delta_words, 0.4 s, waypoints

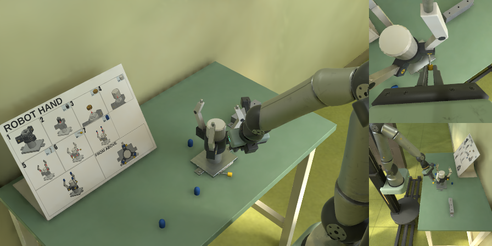R 169 973 1014, -13 88 46, 96 0 28, 12. Base. Camera 1073, 0 65 76, 100 0 0

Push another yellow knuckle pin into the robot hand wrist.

R left 2 down 3 away 7 cw 1 close 12 B500500500
